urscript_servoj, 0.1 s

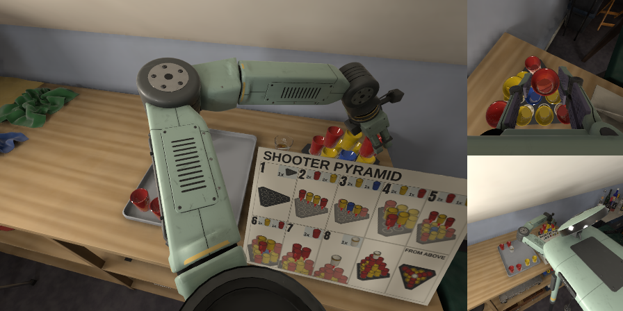R joints -38 107 91 108 79 44 -9, 751 -280 163, 29 -57 -77, -89 -46 1, 47. Torso joints 617. Base. Head 12 48. Camera 234 16 585, 66 14 -74, 21 -98 0
servoj([-0.6593, 1.8731, 1.5916, 1.8825, 1.3846, 0.7709, -0.1587])
rq_move(156)
set_torso([0.617])
set_base([0.000, 0.000, 0.0000])
set_head([0.2097, 0.8361])

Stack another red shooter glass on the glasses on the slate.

servoj([-0.5630, 1.8606, 1.6250, 1.7938, 1.4095, 0.7633, -0.1719])
rq_move(172)
